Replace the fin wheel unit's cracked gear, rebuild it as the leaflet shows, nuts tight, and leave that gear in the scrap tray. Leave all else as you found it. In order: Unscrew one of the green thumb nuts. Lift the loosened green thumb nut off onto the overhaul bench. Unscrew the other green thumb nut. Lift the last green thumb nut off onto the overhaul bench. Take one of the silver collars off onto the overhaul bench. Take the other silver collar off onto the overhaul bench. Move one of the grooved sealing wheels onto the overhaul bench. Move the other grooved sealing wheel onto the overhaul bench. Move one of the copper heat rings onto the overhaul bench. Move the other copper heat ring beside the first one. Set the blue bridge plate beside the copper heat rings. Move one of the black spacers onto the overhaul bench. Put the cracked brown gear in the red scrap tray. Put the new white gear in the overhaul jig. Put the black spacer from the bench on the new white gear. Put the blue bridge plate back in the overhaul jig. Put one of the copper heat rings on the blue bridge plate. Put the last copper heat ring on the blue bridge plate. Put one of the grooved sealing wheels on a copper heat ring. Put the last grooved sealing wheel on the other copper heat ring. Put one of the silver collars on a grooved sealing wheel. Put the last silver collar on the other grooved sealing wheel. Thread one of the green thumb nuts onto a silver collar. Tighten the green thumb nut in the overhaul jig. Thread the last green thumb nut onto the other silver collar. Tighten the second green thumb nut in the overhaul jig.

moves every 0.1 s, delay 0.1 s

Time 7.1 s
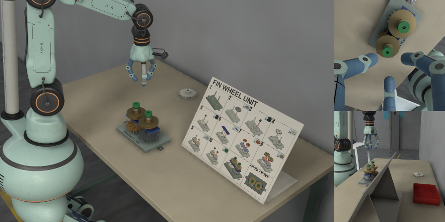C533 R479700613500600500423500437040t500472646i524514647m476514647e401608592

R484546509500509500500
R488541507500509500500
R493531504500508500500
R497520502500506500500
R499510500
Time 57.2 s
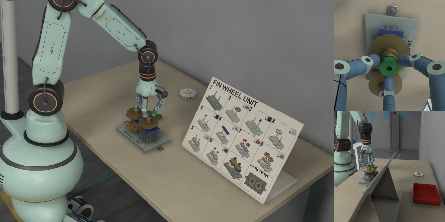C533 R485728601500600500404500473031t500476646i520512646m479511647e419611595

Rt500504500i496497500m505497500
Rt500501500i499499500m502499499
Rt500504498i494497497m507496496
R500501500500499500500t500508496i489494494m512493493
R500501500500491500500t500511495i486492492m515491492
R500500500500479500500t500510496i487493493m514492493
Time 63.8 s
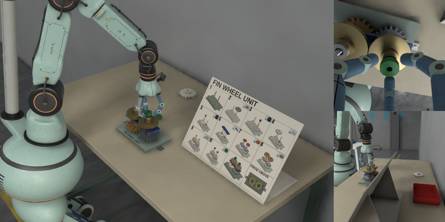C533 R485728601500600500528500404038t500473646i523514646m477514647e419611595

R500500500499557500500
R500500500499558500500
R500500500500557500500
R500500500500557500500
R500500500499554500500
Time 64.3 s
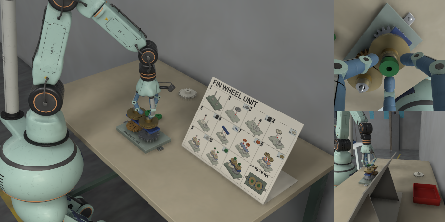C533 R485728601500600500430500429038t500473646i523514646m477514647e419611595

R500500500499534500500
hold
R500500500500502500500
hold
hold
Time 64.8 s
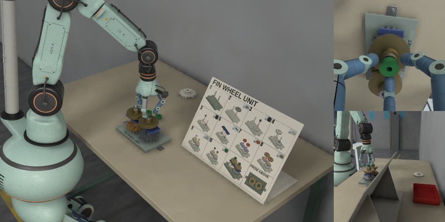C533 R485728601500600500404500474038t500473646i523514646m477514647e419611595

Rt500504500i496498500m504497500
R500500500500499500500
Rt500504500m504497500
R500500500500500500500t500504500i496498500m504497500
Rt500504500i496498500m504498500
Rt500504500i496498500m505498500
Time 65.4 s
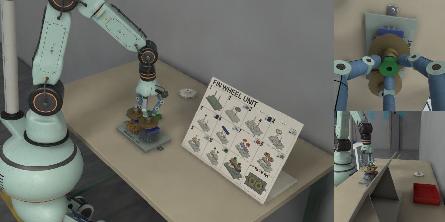C533 R485728601500600500404500473028t500478646i519511646m481511647e419611595

Rt500502499i498498499m504498498
R500500500500499500500t500506497i493495496m508495495
R500500500500491500500t500510495i487493493m513492492
R500500500500479500500i487493493m514492493
R500499500500463500500t500510496
R500499500501449500500i489492494
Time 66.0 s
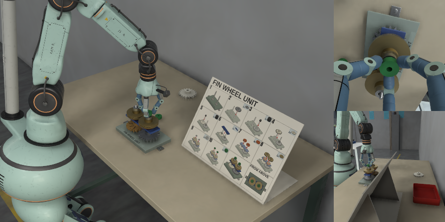C533 R485728601500600500409500459024t500480646i517511646m482509646e419611595

R500499500501443500500
R500499500501441500500
R500499500500440500500
R500499500500441500500
R500499500501441500500
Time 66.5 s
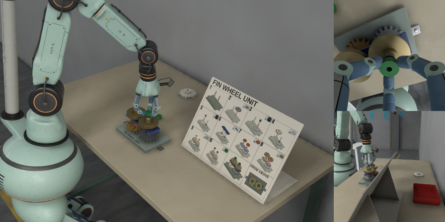C533 R485728601500600500488500401024t500480646i517511646m482509646e419611595

R500499500501442500500
R500499500501442500500
R500499500501441500500
R500499500500441500500
R500499500500441500500
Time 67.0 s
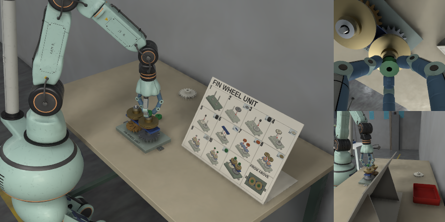C533 R485728601500600500583500444024t500480646i517511646m482509646e419611595

R500499500501441500500
R500499500501442500500
R500499500501441500500
R500499500500441500500i489491494m514494493
R500499500500441500500
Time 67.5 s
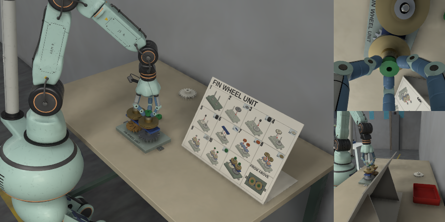C533 R485728601500600500588500548024t500480646i517511646m482509646e419611595

R499499500501442500500
R499499500501442500500
R500499500500441500500
R500499500500441500500
R500499500501442500500
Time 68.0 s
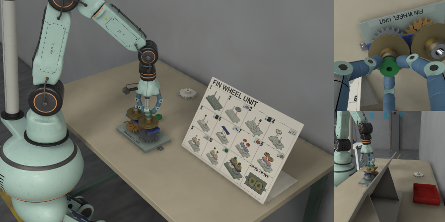C533 R485728601500600500496500600024t500480646i517510646m483510646e419611595

R500499500501441500500
R500499500500440500500
R500499500500441499500
R500499499501445500500
R500499499501466500500
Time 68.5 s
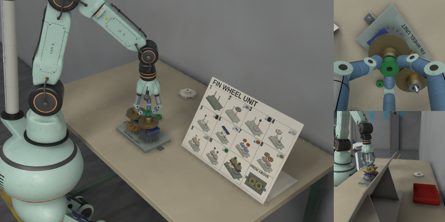C533 R485728601500600500406500533024t500480646i518510646m483510646e419611595

R500499500500488500500
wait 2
R500499500500500500500
Rt500507497i491494496m510495496
R500499500500501500500t500503499i497498499m503498499
R500499500500505500500t500499500i501500500m499501500
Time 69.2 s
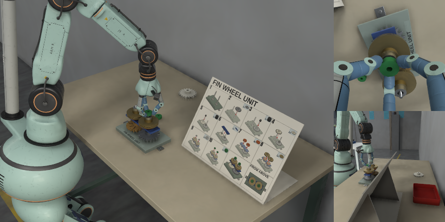C533 R485728601500600500401500513024t500480646i518510646m483510646e418611595

R500499500500516500500t500497500i503501500m497502500
R500499500500528500500t500495500i504502500m496502500
R500500500500541500500t500494500i505503500m495503500
R500500500499552500500t500496500i503502500m496502500
R500500500499556500500
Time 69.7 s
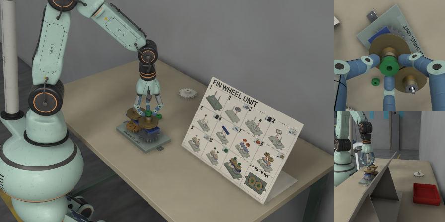C533 R485727601500600500414500552034t500474646i522512646m478512647e418611595

R500500500500558500500
R500500500500558500500
R500500500500557500500
R500500500500557500500
R500500499500557501500
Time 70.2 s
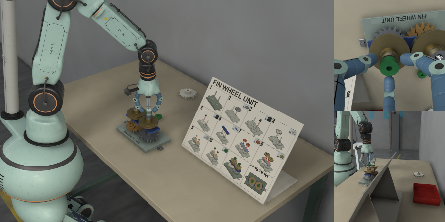C533 R485727601500600500505500600039t500473646i524513646m476514647e418611595

R500500500500558501500
R500500500499558500500
R500500500499558500500
R500500500500557500500
R500500500500557500500
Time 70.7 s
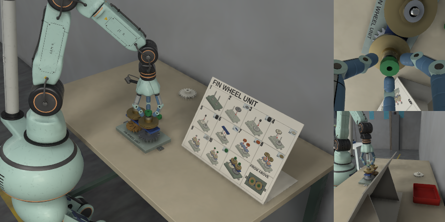C533 R485727601500600500590500543039t500473646i524513646m476514647e418611595

R500500500500557500500
R500500500499558500500
R500500500499558500500
R500500500500557500500
R500500500500557500500
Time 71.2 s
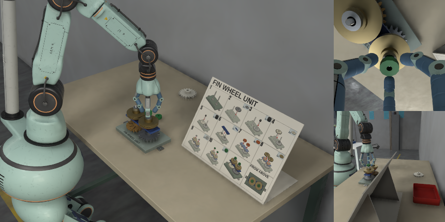C533 R485727601500600500581500441039t500473646i524513646m476514647e418611595

R500500500500558500500
R500500500499558500500
R500500500499558500500
R500500500500558500500
R500500500500558500500
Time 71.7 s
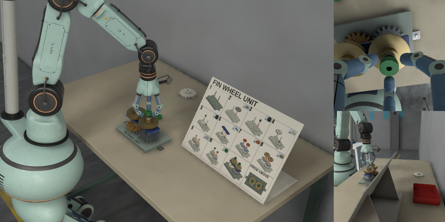C533 R485727601500600500476500403039t500473646i524513646m476514647e418611595

R500500500499558500500
R500500500499557500500
R500500500500554500500
R500500500500535500500
hold
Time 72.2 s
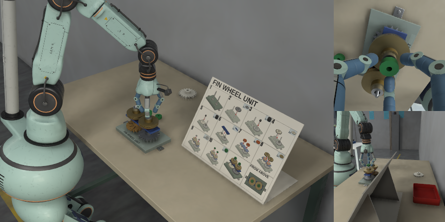C533 R485727601500600500407500463039t500473646i524513646m476514647e418611595

hold
hold
Rt500505500i496498500m504498500
hold
Ri496498500m504497500
Rt500505500i496498500m505497500
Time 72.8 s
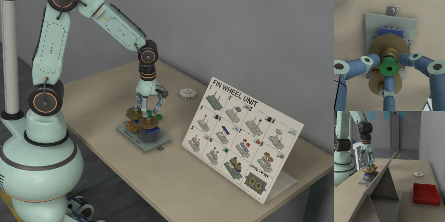C533 R485727601500600500404500473033t500476646i521512646m478512647e418611595

Ri496498500
Rt500499500i496498500m502499500
Rt500503499i496498498m505498498
R500500500500499500500t500507497i491495496m510494495
R500500500500491500500t500509497i491495495m511494495
R500500500500479500500m510494495
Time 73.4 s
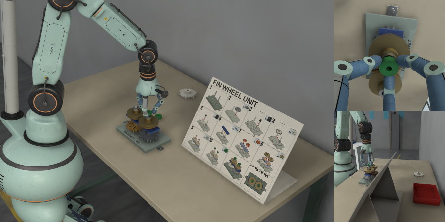C533 R485727601500600500404500473026t500479647i518510647m482511647e418611595

R500500500500463500500t500507497
R500500500500449500500i492494496
R500500500500443500500t500507497m511495495
R500500500501441500500t500509496i491493495m512495494
R500499500501441500500i489492494m514494493
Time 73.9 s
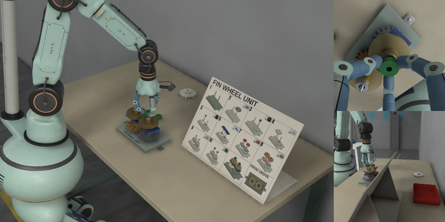C533 R485727601500600499447499415025t500480646i517511646m482509646e418611595

R500499500500442500500t500510495
R500500500500441500500i489492494
R500500500501441500500t500510496
R500499500501441500500i489491494
R500499500500441500500
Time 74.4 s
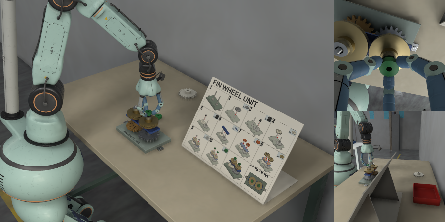C533 R485727601500600500551500414024t500480646i517510646m482510646e418611595

R500500500500441500500
R500500500501441500500
R500499500501442500500
R500499500500442500500
R500500500500441500500
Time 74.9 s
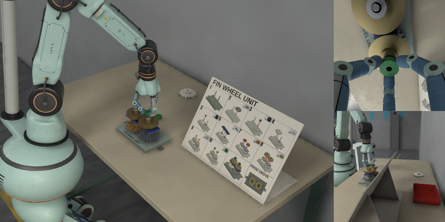C533 R485727601500600500600500507024t500480646i517510646m482510646e418611595

R500500500500441500500
R500499500500441500500
R500499500500441500500
R500500500500441500500
R500500500500441500500
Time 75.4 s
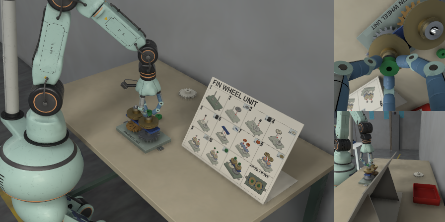C533 R485727601500600500540500592024t500480646i517510646m482510646e418611595

R500499500500442500500
R500499500501441500500
R500500500501442500500
R500500500500441500500
R500499500500441500500
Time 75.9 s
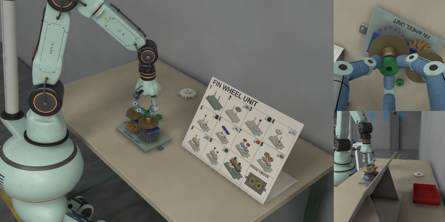C533 R485727601500600500437500577024t500480646i518510646m482510646e418611595

R500499500500445500500
R500500500500466500500
R500500500500487500500
Rt500509496i490493495m511494495
Rt500507497i492494496m508496496
